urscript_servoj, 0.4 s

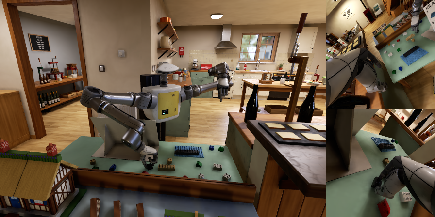R joints 75 102 -94 124 131 -42 -67, 438 -399 26, 0 0 -100, 19 98 0, 13, tips 15 28 134, 18 69 135, 7 47 76, -11 44 68. L joints 74 83 -27 137 107 -78 35, 462 198 340, 0 0 -100, -71 71 0, 34, tips 13 -16 134, 16 -85 135, 7 -47 80, -11 -44 71. Torso joints 550. Base. Camera 1141 -847 637, -75 58 -30, 61 79 0
servoj([1.3174, 1.7870, -1.6488, 2.1594, 2.2813, -0.7402, -1.1776]) # right
rq_move(222) # right
set_thumb([0.015, 0.028, 0.134]) # right
set_index([0.018, 0.069, 0.135]) # right
set_middle([0.007, 0.047, 0.076]) # right
set_ring([-0.011, 0.044, 0.068]) # right
servoj([1.2953, 1.4479, -0.4722, 2.3933, 1.8749, -1.3700, 0.6063]) # left
rq_move(171) # left
set_thumb([0.013, -0.016, 0.134]) # left
set_index([0.016, -0.085, 0.135]) # left
set_middle([0.007, -0.047, 0.080]) # left
set_ring([-0.011, -0.044, 0.071]) # left
set_torso([0.550])
set_base([0.000, 0.000, 0.0000])

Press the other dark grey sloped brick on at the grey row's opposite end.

servoj([1.3803, 1.7760, -1.5774, 2.1940, 2.2799, -0.8323, -1.0953]) # right
rq_move(254) # right
set_thumb([0.020, 0.070, 0.115]) # right
set_index([0.024, 0.029, 0.114]) # right
set_middle([0.007, 0.047, 0.071]) # right
set_ring([-0.011, 0.045, 0.063]) # right
servoj([1.2946, 1.4471, -0.4731, 2.3920, 1.8738, -1.3699, 0.6051]) # left
set_index([0.016, -0.086, 0.135]) # left
set_ring([-0.011, -0.044, 0.070]) # left
set_base([0.000, 0.000, 0.0005])
